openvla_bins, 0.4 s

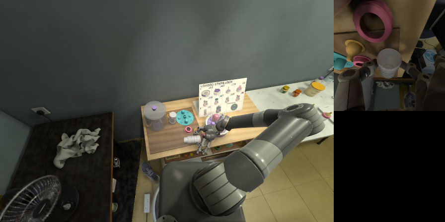R 233 217 1052, -58 50 65, 7 82 -57, 51, tips 0 -40 175, 30 116 163, 0 35 177, -30 116 164. Camera 1034, 0 -57 -82

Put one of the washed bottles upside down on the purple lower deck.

128 113 106 128 128 128 61 128 126 129 128 120 133 128 130 130 128 120 133
